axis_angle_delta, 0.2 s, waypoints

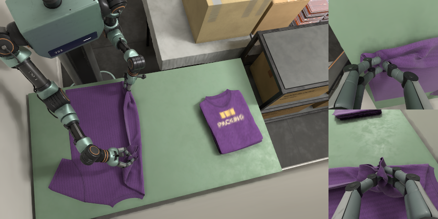R 661 -19 93, 33 63 -70, 90 -44 3, 1, tips 0 -9 144, 12 9 145, -12 9 145. L 281 163 44, 1 -30 -95, 90 -41 14, 0, tips 0 6 145, 12 -13 145, -12 -7 147. Base. Camera 849 -43 1364, -24 23 -94, 51 85 8

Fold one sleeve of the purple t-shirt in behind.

right position: 0.2 0.3 -0.1; rotation: 0.90 0.08 -0.43 3.5; gripper: 0.0; thumb: 0.0 0.2 -0.1; index: 0.0 -0.2 -0.1; middle: 0.0 -0.2 -0.1
left position: 0.0 -0.1 -0.1; rotation: -0.04 0.15 0.99 0.5; gripper: 0.0; thumb: 0.0 -0.5 -0.2; index: 0.0 0.0 0.0; middle: 0.0 0.6 -0.3
base: 0.0 0.0 0.0
